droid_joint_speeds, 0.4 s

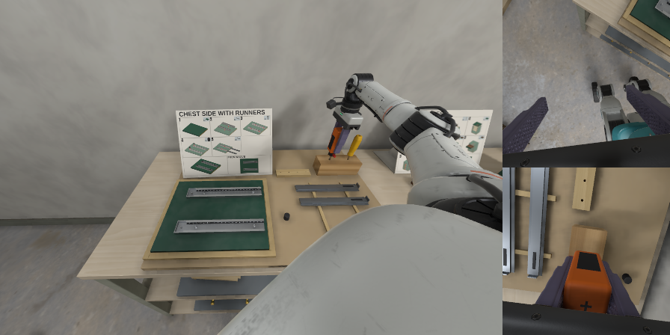R joints 66 73 -50 40 -108 96 -89, 384 -723 941, 0 0 -100, 80 -61 0, 43. L joints 120 58 -84 119 -59 109 -112, 330 240 1146, 0 0 -100, 0 -100 0, 128. Torso joints 382. Base. Head -39 41. Camera 136 -53 1359, 59 -47 -66, -63 -78 0

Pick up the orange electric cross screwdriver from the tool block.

[0.06, 0.01, 0.00, 0.02, -0.03, 0.06, 0.00, 0.75, 0.00, 0.01, 0.00, 0.00, 0.00, 0.00, 0.00, 0.00, 0.000, 0.000, 0.000, 0.000, 0.00, 0.00]
